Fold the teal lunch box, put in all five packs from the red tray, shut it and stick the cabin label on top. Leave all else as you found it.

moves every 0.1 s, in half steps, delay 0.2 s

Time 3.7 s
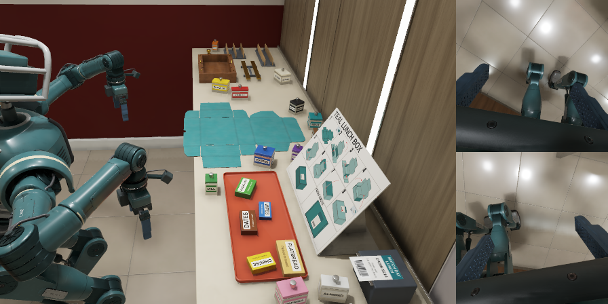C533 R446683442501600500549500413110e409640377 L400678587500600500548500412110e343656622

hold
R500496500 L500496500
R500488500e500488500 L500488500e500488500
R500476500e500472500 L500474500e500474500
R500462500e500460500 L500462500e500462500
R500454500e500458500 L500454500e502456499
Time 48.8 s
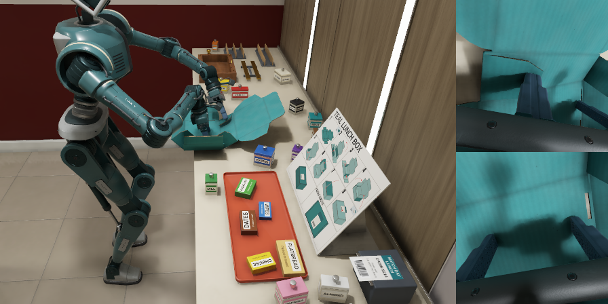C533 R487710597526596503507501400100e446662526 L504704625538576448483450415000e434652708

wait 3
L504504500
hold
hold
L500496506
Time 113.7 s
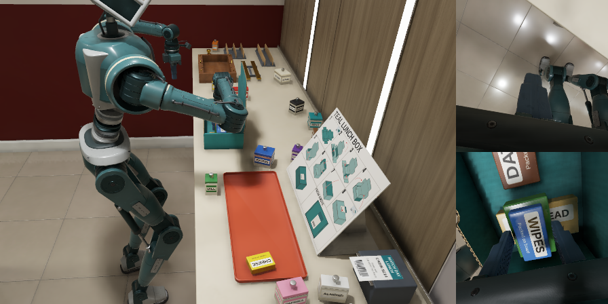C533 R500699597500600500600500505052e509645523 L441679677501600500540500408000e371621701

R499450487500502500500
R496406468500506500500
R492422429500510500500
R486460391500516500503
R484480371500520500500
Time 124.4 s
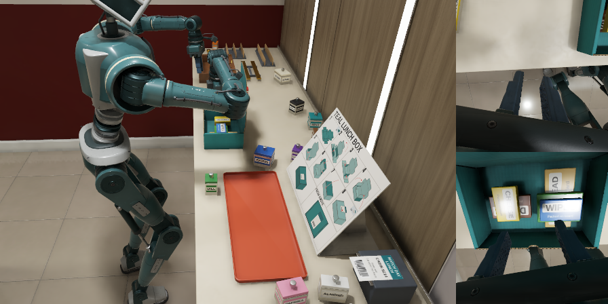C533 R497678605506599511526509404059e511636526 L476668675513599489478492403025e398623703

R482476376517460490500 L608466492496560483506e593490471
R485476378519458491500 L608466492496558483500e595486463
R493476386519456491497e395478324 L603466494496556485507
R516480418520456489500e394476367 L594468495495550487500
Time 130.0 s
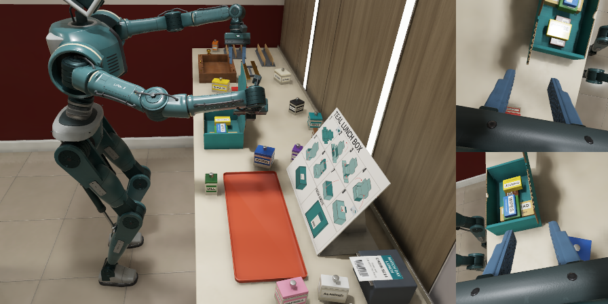C533 R523657555495564577600500506045e451630515 L516653660502593463400500494045e443617696

R506570595e504534528 L511600453
R500566582500500498465 L507592462500500500469
R496542552500500498500 L500556476
R497514518 L499518492
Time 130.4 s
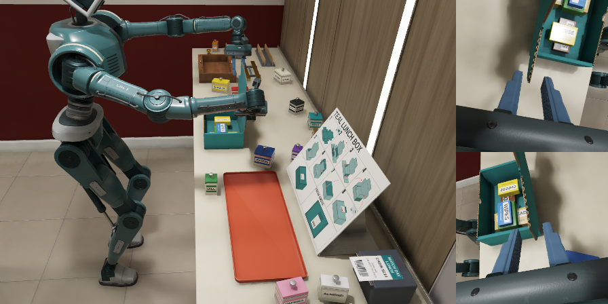C533 R524666568495564577600501506026e452635519 L518666653501593463400499495025e445623692

hold
R500500498500504500500 L498500498500498498500
R496500500500518500500 L494500498500482498500
R486500499500534502500 L488500497498466500500
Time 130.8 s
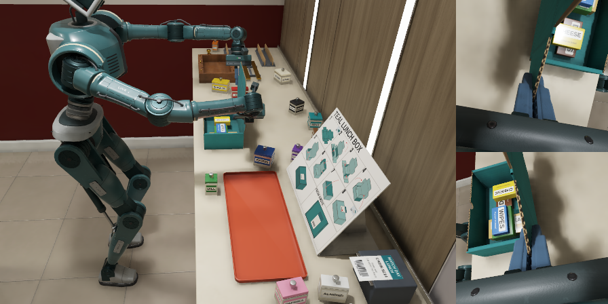C533 R524672575496564577600500506003e451639521 L517674650502593463400500495002e445627691

R480502501498544502500 L484500495498456500500
R480502501498550502500 L482500495498450500500e477500545
R478502504498552502500 L482500493498446500500
R478504504498552502500 L485500491498446500500
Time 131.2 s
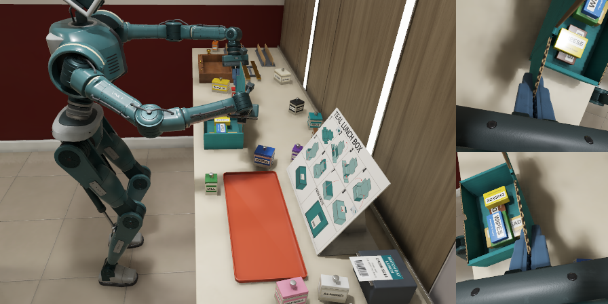C533 R522671575513564576599499483002e444643508 L515673649510593464404500473002e442629698

R478506506498554498500e465484453 L483502489498446496500
R475506508498552494500 L481504489499446492500
R473508510501550492500 L479504487497448488500
R473510512501548490500 L481506487497450486500
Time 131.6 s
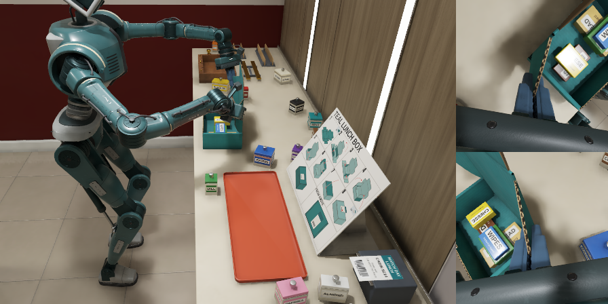C533 R518671576540563567586499450002e433643495 L512673648522593470419501442002e437628706

R475512514503548490500 L481506485495450486500
R479512515505548490500 L483508483493450485500
R481512517507548488500 L483508481493450485500e505508492
R483514519509550489500 L485508481493450485500e511510483
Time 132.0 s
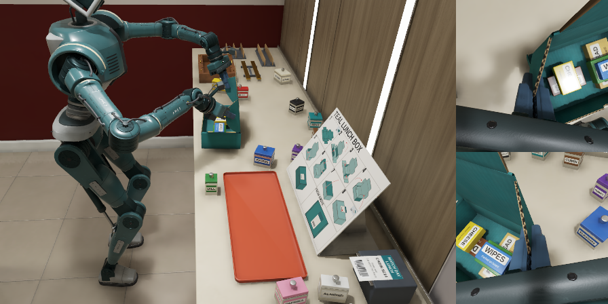C533 R512672578567557548561494421002e429647492 L507674645541589481447506415002e434630710

R483512519511548489500 L487508479491452485500e513514479
R485514519513548489500 L489510479489452485500
R483516519513542485500 L489512479491458481500
R481520515514530477500 L487516483494470476500
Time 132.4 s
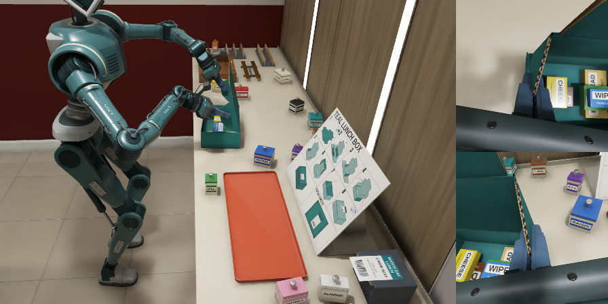C533 R507674581588544518522495403002e429661503 L503676641557582496489503401002e435633707

R477526508510514469500 L483524489498484466500
R474534502505500460500 L478532494505498458500
R476534500500492464500 L480530497509506463500
R484522501 L488520497507506482500
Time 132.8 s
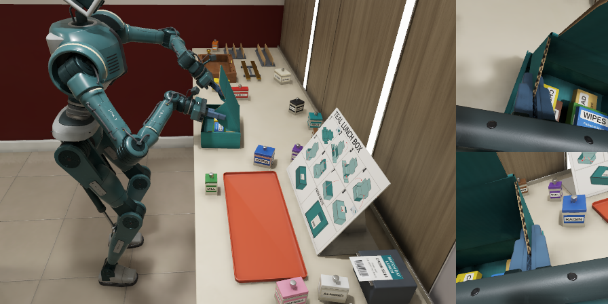C533 R504677582597525498497503400002e426673513 L500680638573568506513495401002e435640704

R494512504
hold
L502504496504500502500
R498510504502496504500
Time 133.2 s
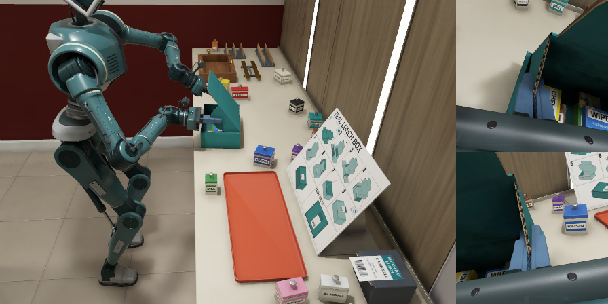C533 R501680582600507500500502400002e420676511 L497683638584554506510495401002e432645706

hold
hold
R498504504506504502500e507502511
R500498504508510501514
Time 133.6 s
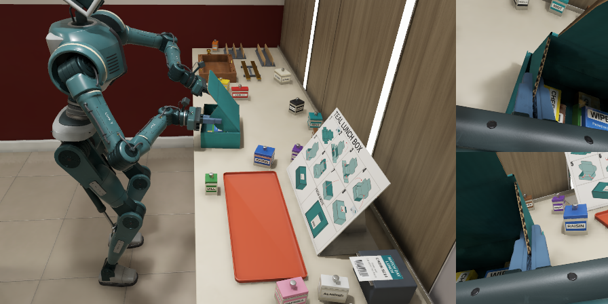C533 R501680582600507500500502400002e420676511 L497683638584553506510495401002e432645706

R500498506510512501510
R500500504510512501500
R494506504506510500500
R490510503
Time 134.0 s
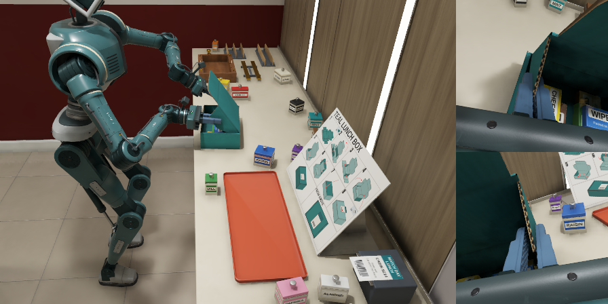C533 R501680583600506494494507400013e421678514 L497683637584555505509495401002e432645706

R486514503
R486514503500500500488
R490508501
hold
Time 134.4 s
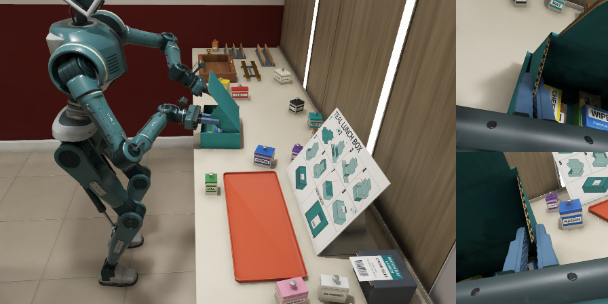C533 R499682583599507490490509401012e420680517 L497683637584555505509495401002e432645706

R498502506502498502500
R498502506
R498504504498492502500
R496504502494488502500
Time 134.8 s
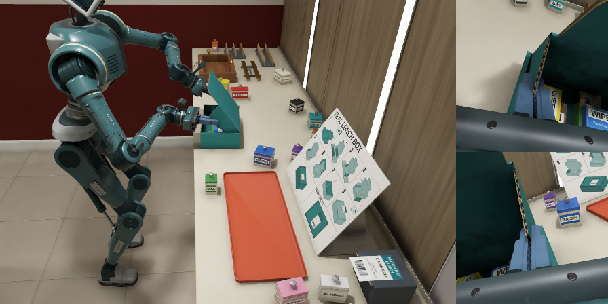C533 R498682583599506489489509401002e419680517 L497683637584555505509495401002e432645706

hold
hold
hold
L502502502504498500528
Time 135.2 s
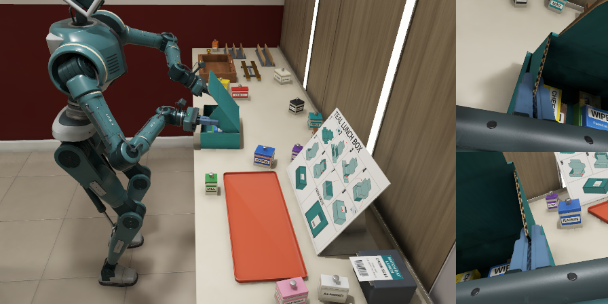C533 R498682582600506493492506400002e419679515 L497683637584555505509495401002e432645706

hold
hold
L502500500
L500500500502500500500
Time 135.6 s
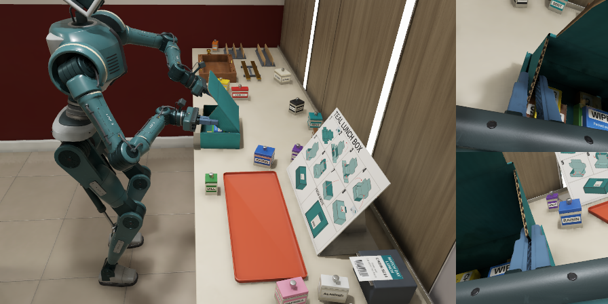C533 R497682583600506493493506400002e419679515 L497683637584554506510496401016e432645706

L500500500
L478484506502502500500e495486514
L436452522502504502500e481470537
L431428543509514509503e463448566
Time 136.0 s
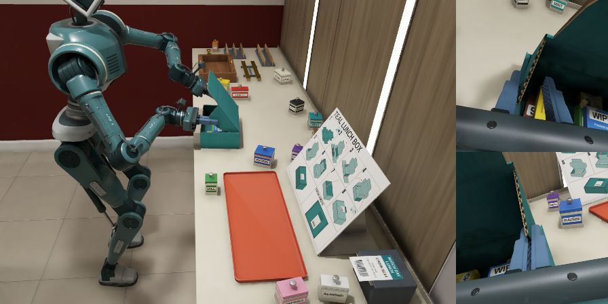C533 R497682583600506493493506400002e419679515 L497683637584554507510497401030e433645705

L464422562521534517500e444422582
L497424568530548524504e434406582
L514430563532552526500
L527432550530554526503
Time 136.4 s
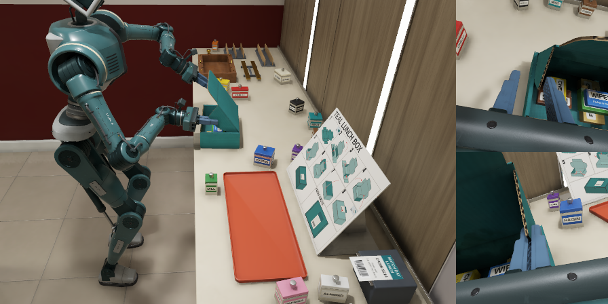C533 R497682583600506494493506400002e419679515 L486670646580559500496505400033e425634718

L536444527530554526500
L544452505532554526503
L547458491532554526500
L547458485532552526504
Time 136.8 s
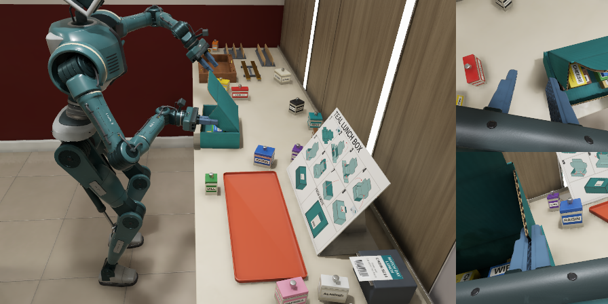C533 R497682583600506494493506400002e419679515 L492656656564575486455523413040e417618726

L549458485532554526500
L544462475530554526503
L537470456530554524500
L521484425529548522500
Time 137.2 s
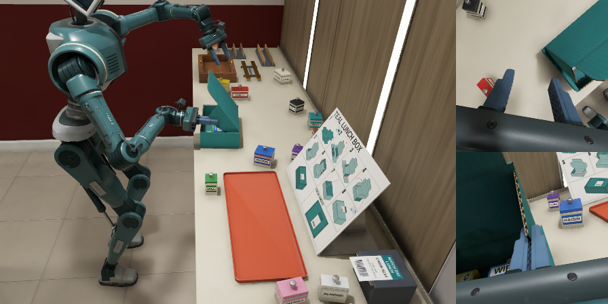C533 R497682583600506494493506400002e419679515 L502647653541590484421527445047e429610715

L501504396523538518500e556476392
L489516375519532513504e546482387
L485518373517528511500e540490378
L483522373515522511500e528500380
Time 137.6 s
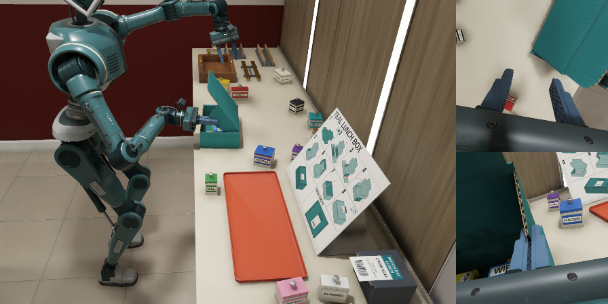C533 R497682583600506494493506400002e419679515 L507643638521597491404519482050e443604693

L482530376510516507500e520506387
L483532395506510502500
L485526425
L481522457
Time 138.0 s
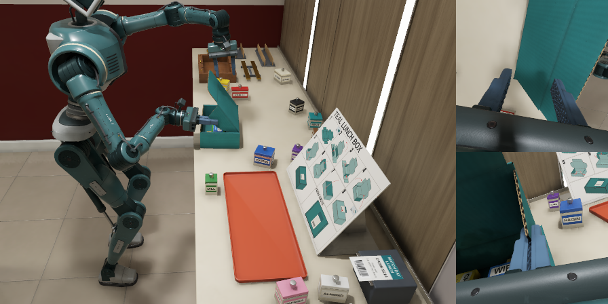C533 R497682583600506494493506400002e419679515 L503648610512599499401512500054e449603668

L471524480
L466530492
L468538498
L476548498
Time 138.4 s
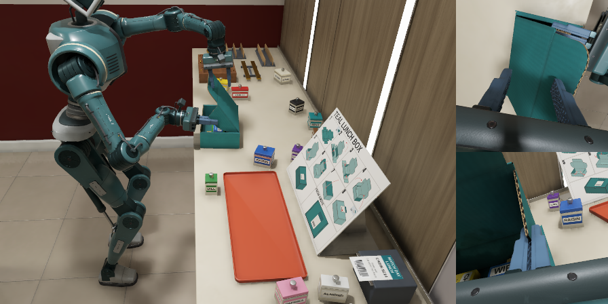C533 R497682583600506494493506400002e419679515 L499653599512599500401512502054e450605660

R502500500 L486558499e503522510
L500556498498500494497
L512548499499500480500
L520538501499500460493
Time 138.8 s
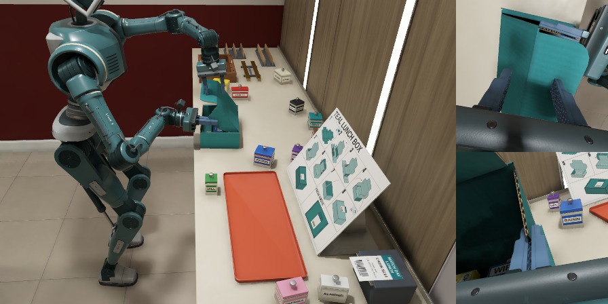C533 R497683583600505494493506400002e419679515 L493662599512599500401512502054e450609663

L520526501498500444500
R500502500 L516514499497500450500
L508510499498500474500
L510512501
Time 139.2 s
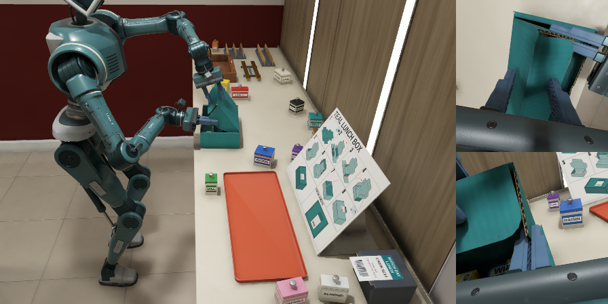C533 R497682583600505494493506400002e419679515 L496669598538593500407538502044e450610668

hold
hold
R500502500502498504515 L506516500500498504493
R496502502502498504514 L502520500500496506500
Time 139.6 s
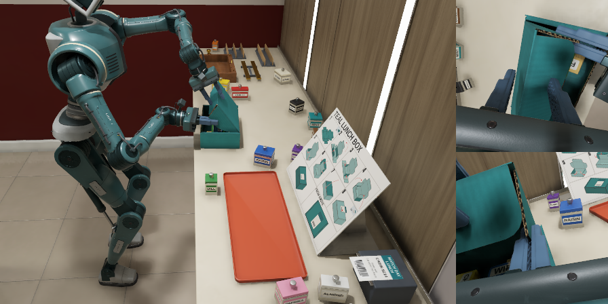C533 R497682583600505494493506400002e419679515 L495669598548588499412548502044e450609670

R474498500500500502500
R448496502
R440496494e479506485
R443496482e478500474
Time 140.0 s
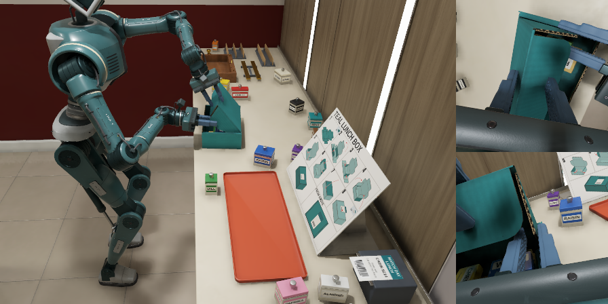C533 R495682583600507494494506400017e418679514 L495671598545589500411545500038e450611669

R450498468e472494464
R455496455e469482452 L500506500500498498497
R459492429492496501500e465458421 L488522501501498482500
R460486407482490503505e459426393 L474540500500500466500e500504502
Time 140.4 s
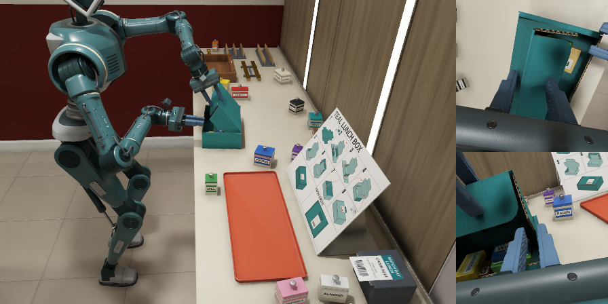C533 R482682579600507494494506400016e412679509 L495671598545589500411545500038e450611669

R478476410465480508500 L472550502501500458500
R497470428449472511508 L476552500499500454500
R510468441443470512500 L480554501499500454500
R516468447443470512504 L482550501499500460500
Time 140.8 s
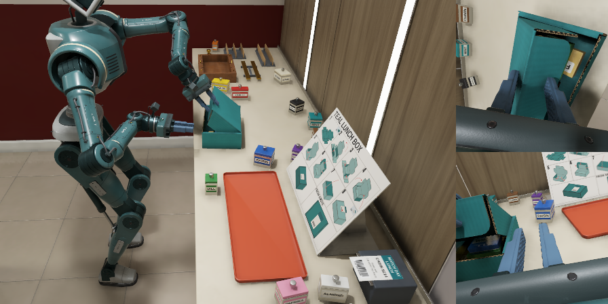C533 R474678562600510502503492400021e404664488 L491677598563577501423563500036e450612669

R516470447441468512500 L488534501500500494500
R516472437441470514500 L492516501500500532503
R516480415447478514500 L494504502501500548500
R518494389451488515500e461434487 L492504501500500552504e499482520
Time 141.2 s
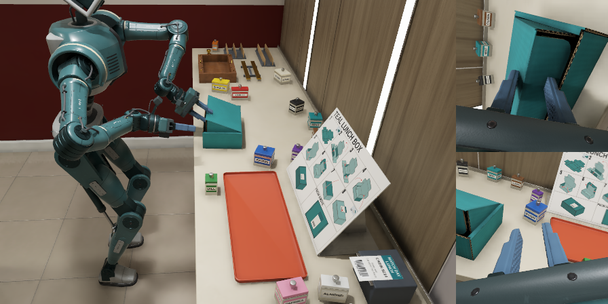C533 R477671550596523518527451417028e397636473 L486687598579561501439579500036e451620664

R519508371461500513500 L490502501500500554500
R521516347467510512503e446432502 L490500501500500554500
R516520351475516510500e470436504 L488502499500500552500
R516526355475516510500e486450505 L488504499499500548497
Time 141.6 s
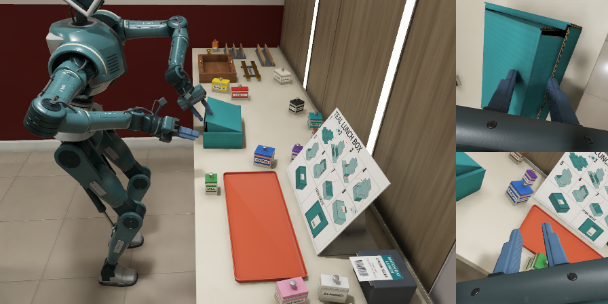C533 R480669528591539516540430441028e384617470 L485687598551586501414551500041e451616669

R518520357475516508500 L490514499498500530500
R516520361477516508500 L492526499
R514520361477516510500 L494534500500500500500
R514520361475516510500 L496532498502500500496
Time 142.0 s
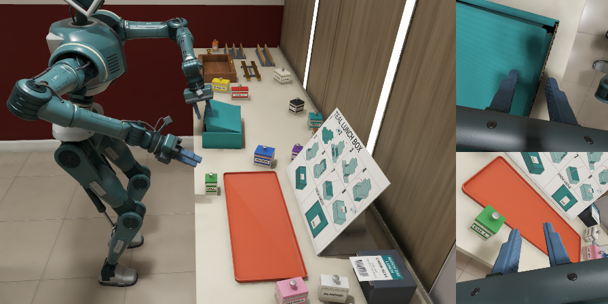C533 R484674497588547497540423451031e379606471 L482688598521598500402521500038e451618669

R516518361475516508500 L498526498501500514500
R514520359475516508500 L498520500500500528500
R514520361477516510500 L498512500498500522500
R513518363477516510500
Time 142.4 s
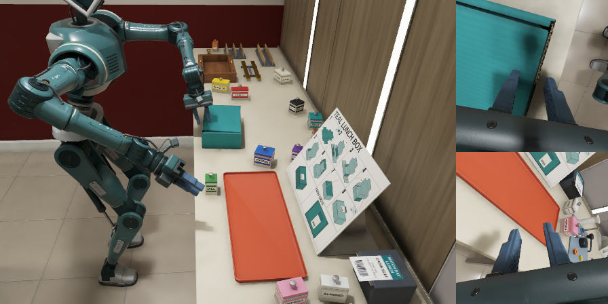C533 R487678466584551479540417460031e381606471 L481694598517599500401517500034e451622667

R513518363475516508500
R513518371477516508500
R507512422485510507500
R502504474
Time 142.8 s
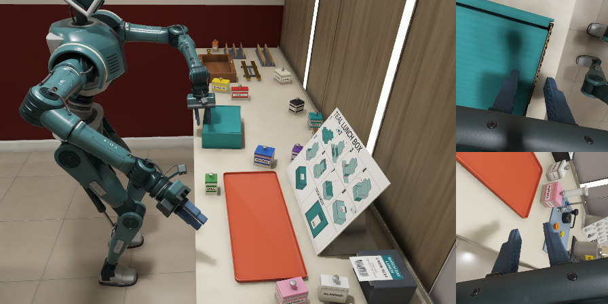C533 R490681435577551460541414470031e387613470 L481695598507600499400507500034e451625666

hold
hold
hold
hold
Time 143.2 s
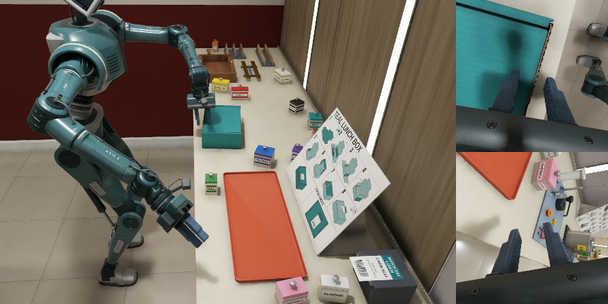C533 R491683425573550454543414474031e389618470 L481695598508600500400508500034e451625666

R502502500
R502502500
hold
hold
L495450514500494500500
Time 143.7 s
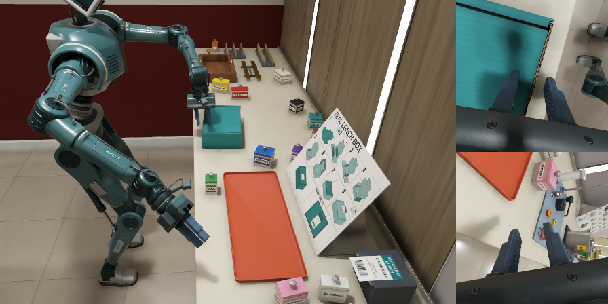C533 R491683425573550454543413474031e389618470 L481695598508600500400508500034e451625666

R498500498 L486400533500484500500e497440540
L474394562500468502500e489434569
R498500500 L460418589498456504500e477448595
R500500502500502500500 L452442609498446502500
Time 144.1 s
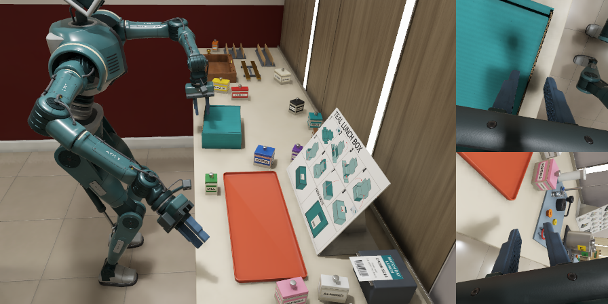C533 R491683425573550454543413474031e389618470 L479682603508600500401508491034e451618671

L448460619498442502500
L445480623498440504500
L445496623498438504500
L445508625498436504500e422502607
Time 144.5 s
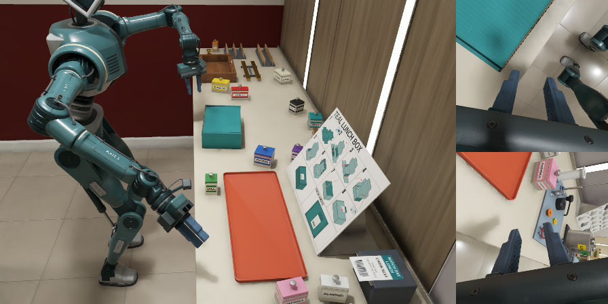C533 R491683425573550453542413473031e389618470 L469671626506600501412506453034e444610693

L445514623498438504500e411506602
L445518625498438504500e397514597
L445522627498438504500e384522590
R500500500 L445520623498440504500e374520578
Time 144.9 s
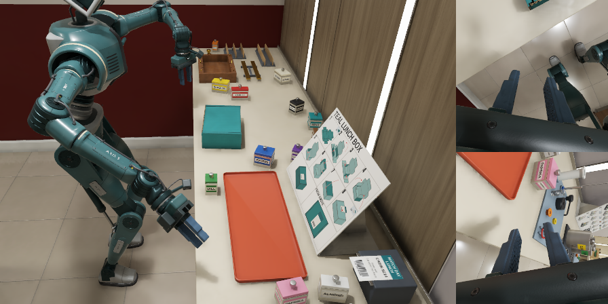C533 R491683425573550453542413473031e389618470 L457672653504600501442503419034e427611717

L445520623500438504500
L446520621500438502500
L450520611498444502500
L467512570498466502500
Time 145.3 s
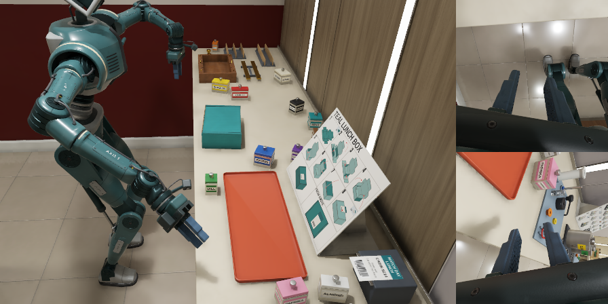C533 R491683425573550453542413473031e389618470 L445677680501600500485501401034e400615735

hold
hold
hold
hold
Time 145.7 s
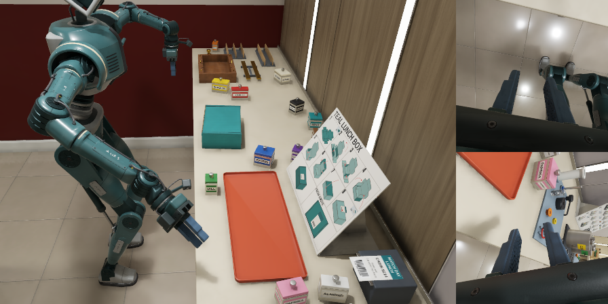C533 R491683425573550453542413473031e389618470 L439679692500600499506499400034e381619739

hold
hold
R498498498
hold
R500500500
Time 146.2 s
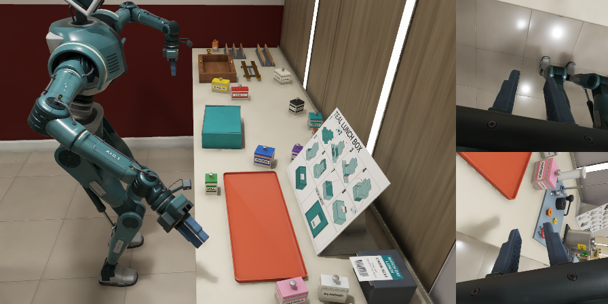C533 R491683425573550453542413473031e389618470 L439679692500600500506500400034e382618739

hold
hold
B501498501
B503495504
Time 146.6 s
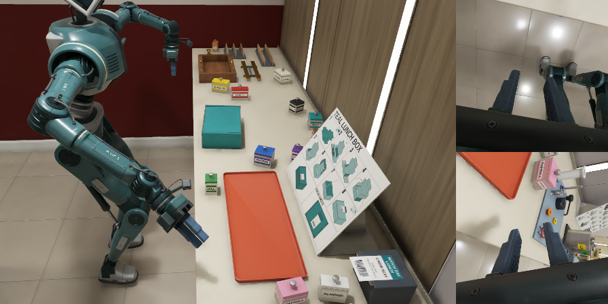C533 R491683425573550453543413473031e389618470 L439679692500600500505500400034e382618739

L500500500 B505490507
B507486511
B510481515
B512476518
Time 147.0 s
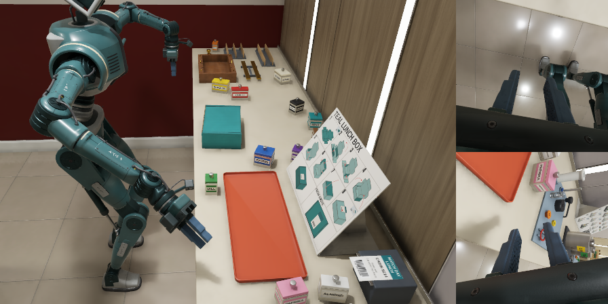C533 R494683424573550454543413474031e392618468 L440679691500600500507500400034e381618737

B515472521
B516470523
B517468525
B518466527
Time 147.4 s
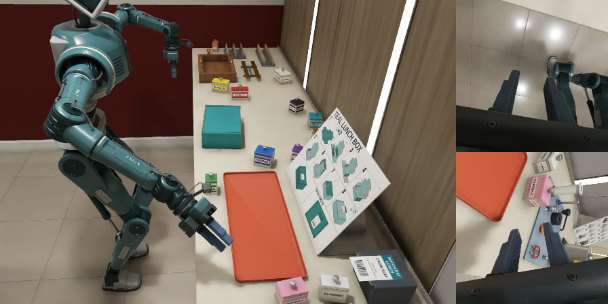C533 R509683422576550458544413476031e405618461 L441679685500600500512500401034e380618728

B519464528
B520463528
B519464527
B519465527
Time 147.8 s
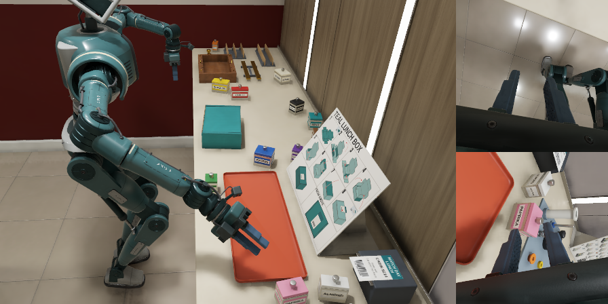C533 R533683420579550464546413480031e425618450 L443679677500600500520500402034e379618715

B518467526
B516469524
B514472522
B513476519
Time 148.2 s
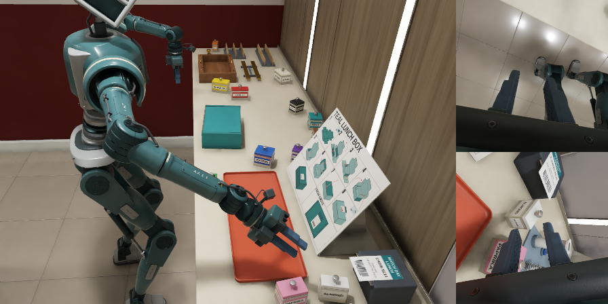C533 R557683420581550471547414484031e447618441 L446679668500600500528500404034e379618701

B511481515
B508485512
B505489508
B502494504
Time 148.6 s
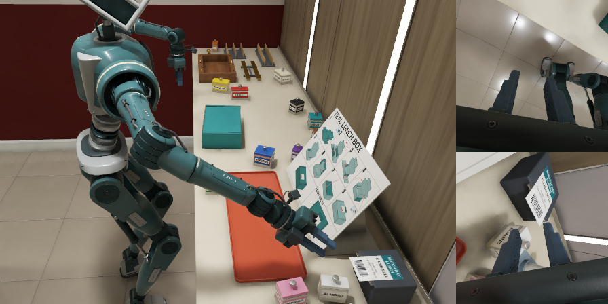C533 R574683421583550476548414486031e463618436 L449679662500600500533500406034e380618692

hold
hold
R519526496
R538552491500502500500
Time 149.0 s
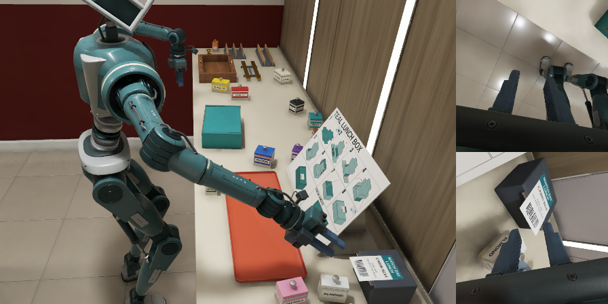C533 R578683421583550477549414487031e467618434 L450679661500600500535500406034e380618689

R545552489
R543526489500502500500
R538512491
R530504494500500500485
